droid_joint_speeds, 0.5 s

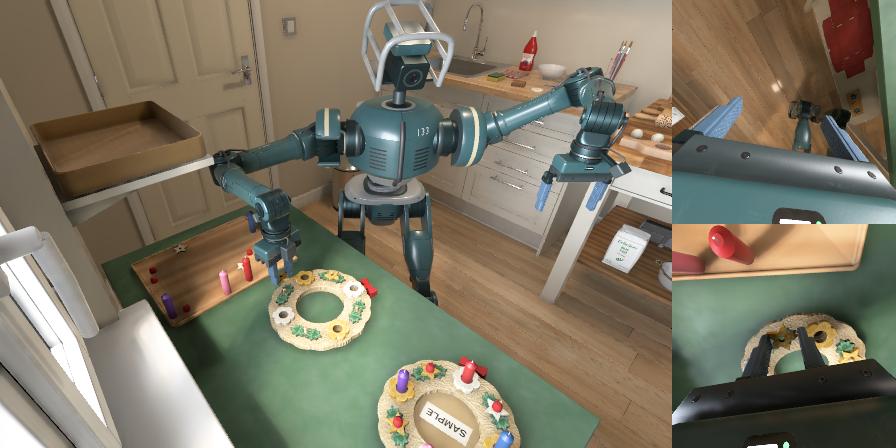R joints 80 63 -75 102 -93 98 -14, 452 -328 64, -1 0 -100, -79 61 1, 37. L joints -21 126 34 101 124 -91 28, 408 349 237, 0 0 -100, 0 -100 0, 110. Torso joints 263. Base. Camera 1138 -190 705, -82 0 -58, 0 100 -1

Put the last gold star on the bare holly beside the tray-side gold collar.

[0.00, -0.15, -0.01, -0.18, -0.04, 0.00, -0.05, 0.73, 0.00, 0.00, 0.00, 0.00, 0.00, 0.00, 0.00, 0.00, 0.000, 0.000, 0.000, 0.000]
